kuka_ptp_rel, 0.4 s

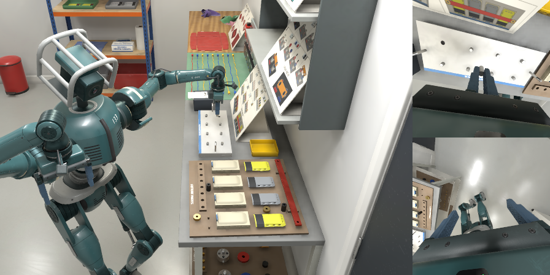R joints 150 58 -111 100 -53 115 -118, 349 -306 402, 0 1 -100, -30 -95 -1, 110. L joints 99 118 -89 90 -94 99 8, 171 671 135, 0 -1 -100, 61 -80 1, 11. Torso joints 394. Base. Camera 1092 -704 1094, -48 67 -56, 81 59 1

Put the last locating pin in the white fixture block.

R: PTP_REL {A1 -0.03, A2 0.06, A3 -0.03, A4 0.11, A5 -0.03, A6 -0.07, A7 0.02}
L: PTP_REL {A1 -0.55, A2 -3.60, A3 -2.24, A4 -20.82, A5 -1.17, A6 -4.17, A7 -17.03}
L: GRIP(0.1)
